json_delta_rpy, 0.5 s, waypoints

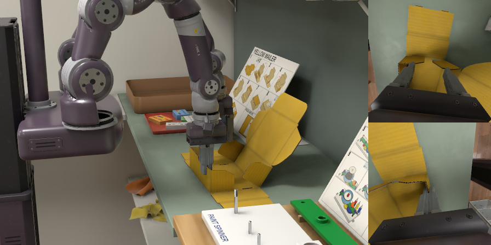R 353 -139 56, 0 0 -100, -100 -1 0, 3. L 424 34 84, 3 1 -100, 100 -1 3, 72. Base. Camera -5 -1613 584, 19 95 -26, 98 -21 -2

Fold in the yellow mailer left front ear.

{"right": {"position": {"x": 1.5, "y": -0.5, "z": -3.5}, "rotation": {"roll": 0.0, "pitch": 0.1, "yaw": -2.2}, "grip": 0.00}, "left": {"position": {"x": -6.0, "y": 1.3, "z": -13.7}, "rotation": {"roll": 0.1, "pitch": 1.8, "yaw": 2.5}, "grip": 0.48}, "base": {"forward": 0.1, "left": 0.1, "turn_left": 0.0}}
